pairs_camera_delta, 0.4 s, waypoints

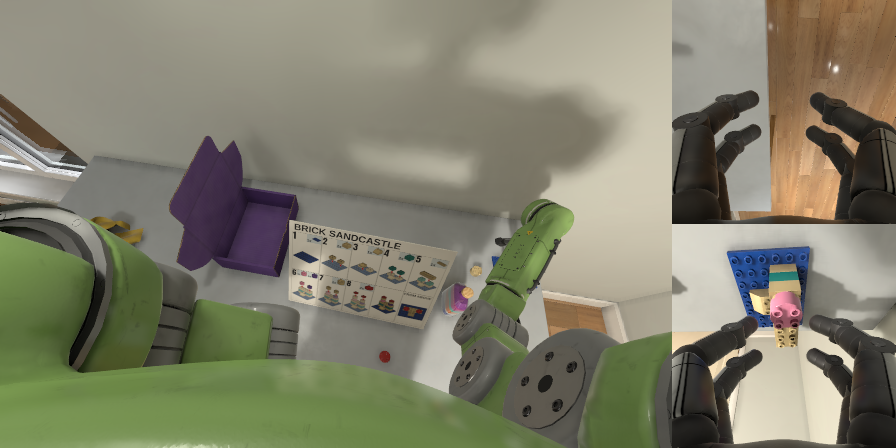R 571 99 820, 39 43 81, 12 -90 42, 46, tips 18 -31 147, 18 31 146, -18 31 147, -18 -30 147. L -496 274 602, 0 46 89, -17 88 -45, 46, tips 18 31 147, 18 -31 147, -18 -31 147, -18 31 147. Base. Camera 882, 0 -45 -89

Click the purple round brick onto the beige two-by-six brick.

R: position x=-7 y=+36 z=-49 rotation rx=+0.0 ry=-10.3 rz=+0.4 grip=+1 thumb thumb_x=+0 thumb_y=+0 thumb_z=+0 index index_x=+0 index_y=+0 index_z=+0 middle middle_x=+0 middle_y=+0 middle_z=+0 ring ring_x=+0 ring_y=+0 ring_z=+0 | L: position x=+0 y=+0 z=+0 rotation rx=+0.0 ry=+0.1 rz=+0.0 grip=+1 thumb thumb_x=+0 thumb_y=+0 thumb_z=+0 index index_x=+0 index_y=+0 index_z=+0 middle middle_x=+0 middle_y=+0 middle_z=+0 ring ring_x=+0 ring_y=+0 ring_z=+0 | base forward=+0 left=+0 turn_left=+0.0
